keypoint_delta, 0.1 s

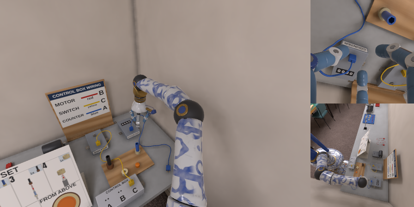R -92 578 655, -9 100 1, -89 -8 -45, 45, tips 0 -30 146, 27 15 146, -26 15 147. Base. Head -33 35. Camera 1546, 0 57 82, 100 0 0

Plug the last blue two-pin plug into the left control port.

R513510492507500464506501492t500500500i500500500m500500500 B500500500
